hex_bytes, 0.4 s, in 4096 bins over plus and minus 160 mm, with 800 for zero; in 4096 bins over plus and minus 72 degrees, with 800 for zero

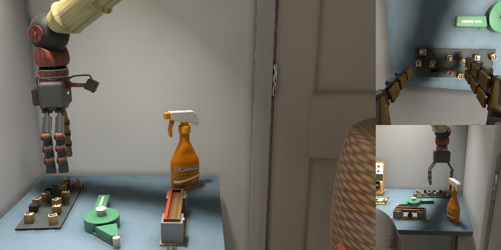R -284 291 869, 2 100 -1, 10 -1 -99, 105. Base. Camera 381, 0 24 97, 100 1 0

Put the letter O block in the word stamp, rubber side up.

7A476B8C680B7F87DFA66800800800
